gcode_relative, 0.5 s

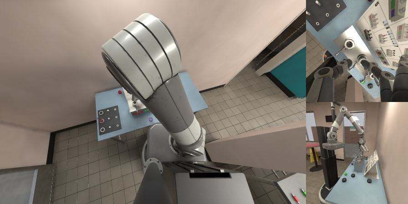R 411 265 256, 7 -2 -100, 93 -37 7, 27, tips 0 -26 175, 30 122 159, 0 24 178, -30 125 157. Base. Head 0 63. Camera 3 156 945, 45 0 -89, -1 -100 0

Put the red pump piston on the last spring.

G91 G1 X-43.5 Y125.3 Z-34.3 A-0.1 B0.5 C-1.1 S26.8
